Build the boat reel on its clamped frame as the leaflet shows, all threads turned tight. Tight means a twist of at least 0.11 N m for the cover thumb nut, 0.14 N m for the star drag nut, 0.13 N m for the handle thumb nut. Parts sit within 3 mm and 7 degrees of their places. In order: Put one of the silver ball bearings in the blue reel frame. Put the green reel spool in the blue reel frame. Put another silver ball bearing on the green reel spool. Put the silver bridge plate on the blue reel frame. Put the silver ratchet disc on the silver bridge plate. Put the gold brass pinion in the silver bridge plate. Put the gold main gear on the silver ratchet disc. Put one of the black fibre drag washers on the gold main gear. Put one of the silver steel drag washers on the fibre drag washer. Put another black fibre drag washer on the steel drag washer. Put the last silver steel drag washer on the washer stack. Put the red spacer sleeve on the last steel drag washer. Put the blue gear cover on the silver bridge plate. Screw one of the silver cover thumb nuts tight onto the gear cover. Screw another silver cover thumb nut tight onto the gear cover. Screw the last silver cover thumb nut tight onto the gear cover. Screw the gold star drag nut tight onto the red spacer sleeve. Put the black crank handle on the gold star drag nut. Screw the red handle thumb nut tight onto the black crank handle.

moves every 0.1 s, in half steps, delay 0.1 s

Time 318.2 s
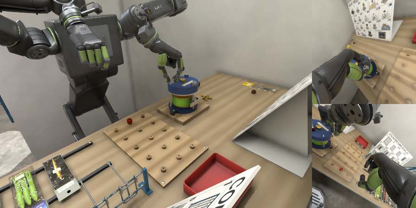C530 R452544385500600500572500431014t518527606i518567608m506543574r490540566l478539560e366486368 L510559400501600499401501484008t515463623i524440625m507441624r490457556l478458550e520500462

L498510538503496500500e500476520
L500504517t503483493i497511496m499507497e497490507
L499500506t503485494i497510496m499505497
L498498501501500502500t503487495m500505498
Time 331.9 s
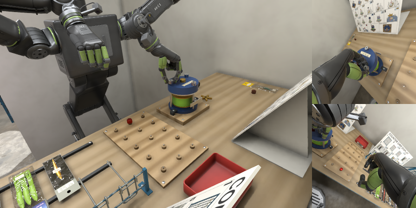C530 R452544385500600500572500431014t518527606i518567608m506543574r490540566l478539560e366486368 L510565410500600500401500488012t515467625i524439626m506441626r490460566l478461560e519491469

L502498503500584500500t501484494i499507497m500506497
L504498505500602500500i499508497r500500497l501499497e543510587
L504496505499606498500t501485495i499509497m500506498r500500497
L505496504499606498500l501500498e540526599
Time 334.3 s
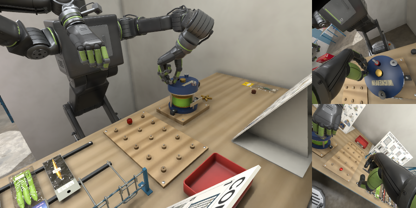C530 R452544385500600500572500431014t518527606i518567608m506543574r490540566l478539560e366486368 L510565408499600499588500452008t514465624i524441625m506442624r490457556l478458551e528519467

L502498506502492499500t502487496i499505498m500504498
L502498506502478499500t501495499i499502500m500502500
L502494506500442497500t500501500i500499500m500499500e524496550
L502488506500406497500t501503500i500497500m500497500
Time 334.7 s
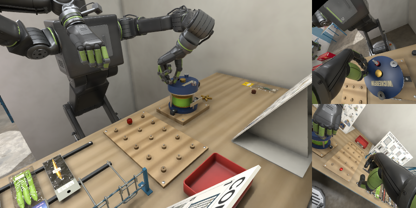C530 R452544385500600500572500431014t518527606i518567608m506543574r490540566l478539560e366486368 L510565408499600500591500458009t513466624i524441625m506442625r490457556l478458551e529520468

L502484506500390500500t501503500i500497500m500497500e537486599
L504484505497386500500m500499499e531478604
L502490503497386500500e522478602
L500494503498388501500t500501500e513476592
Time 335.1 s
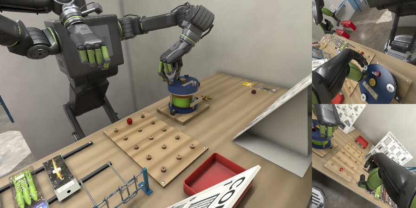C530 R452544386500600500572500431014t518527606i518567608m506543574r490540566l478539560e366486368 L511562409501600500595499531016t514469624i524438625m506437625r490457556l478458551e536516487

L498496501498398501500e501460573
L498496501496408501500
L498494501496416501500e488446538
L497496502497424500500i500501499
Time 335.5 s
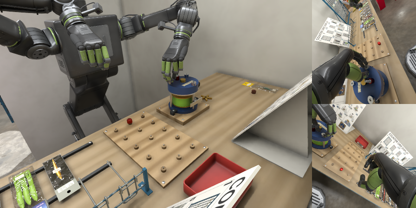C530 R452544386500600500572500431014t518527606i518567608m506543574r490540566l478539560e366486368 L511562410501600500547500588017t514469624i524437625m506438624r490457556l478458551e537509503

L497496502497426500500
L496498501498428501500i500499500m500499500r500502502l500501501e487468492
L496496501500424500500m500498501r500502503e496494478
L497496500500420500500t501501500r500501506l501503503
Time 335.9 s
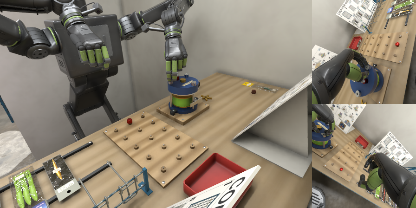C530 R452544386500600500572500431014t518527606i518567608m506543574r490540566l478539560e367486368 L511562410500600499494501600016t514469624i524438624m506438624r490458556l478458551e534499505

L497496500498414501500r500501504l501501505
L497496500498402501500i500499500m500499500
L494498499499390498500r500500502l500500503
L494502499499388498500r500500502e454470392
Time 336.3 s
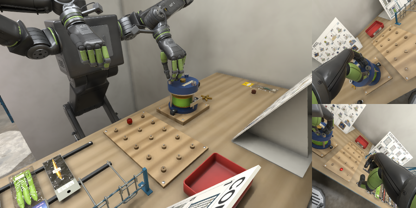C530 R452544386500600500572500431014t518527606i518567608m506543574r490540566l478539560e366486368 L510562410499600500434500575019t515470624i524437625m506436625r490460562l479460556e531495494

L494508499500388500500r500500502l500500502
L497512500501388502500r500500502e453498401
L497512502501408502500r500500502e462504424
L497506502502452499500r500500502l501500501
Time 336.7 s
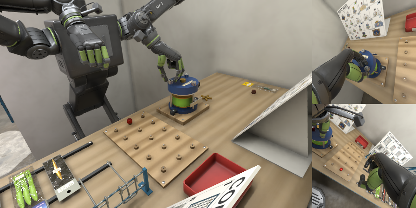C530 R452544385500600500572500431014t518527606i518567608m506543574r490540566l478539560e367486368 L510564410500600499400500502019t515470624i524436625m506436625r490460564l478461559e522492472

L498500504
hold
hold
L501498502500506500500t500496500i500503500m500504500
